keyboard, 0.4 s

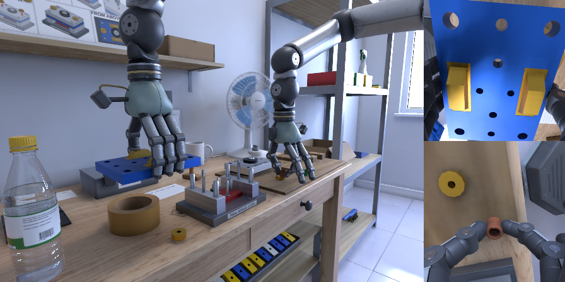R 206 200 692, 1 100 0, 58 -1 -81, 12, tips 0 -16 144, 23 79 145, 0 14 146, -23 78 145. L -119 105 448, 0 100 1, -71 0 71, 103, tips 0 62 145, 23 -59 147, 0 -59 147, -23 -59 147. Base. Camera 1017, 0 15 99, 100 2 0

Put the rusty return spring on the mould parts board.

R> d1 f25 thumb 0 -8 3 middle 0 12 4 L> x14
